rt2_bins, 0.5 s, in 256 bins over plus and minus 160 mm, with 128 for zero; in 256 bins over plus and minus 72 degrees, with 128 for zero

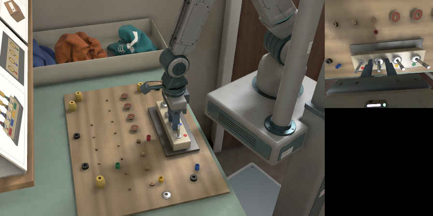R 173 345 66, -1 -1 -100, 93 -36 0, 35. Base. Camera -543 916 867, 63 -46 -63, -59 -81 0

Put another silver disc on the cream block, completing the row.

0 119 136 173 128 128 128 167 128 128 128
